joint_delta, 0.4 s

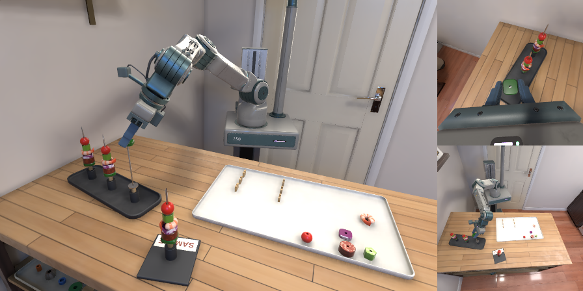R joints 46 58 61 58 -84 84 -91, 681 -361 206, 7 -57 -82, -99 -11 0, 35. Torso joints 546. Camera 1259 -88 471, -90 -5 -42, -7 100 3

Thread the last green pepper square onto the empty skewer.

R513531499545469474548498
